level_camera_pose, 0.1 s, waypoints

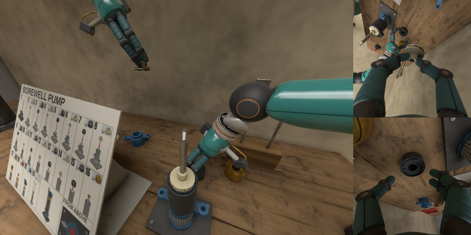R 64 300 253, -31 93 22, -70 -6 -72, 73, tips 0 -46 145, 12 44 146, -12 45 147. L -95 21 356, 50 86 -10, -12 19 97, 20, tips 0 15 145, 12 -12 145, -12 -32 147. Base. Head 19 30. Camera 353, 0 49 87, 100 0 0
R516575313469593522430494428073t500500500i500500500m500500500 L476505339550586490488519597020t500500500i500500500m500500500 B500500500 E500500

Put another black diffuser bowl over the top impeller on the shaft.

R516582313469593522430494428073 L476505339550586490488519597003t500494498i500510496 E499500
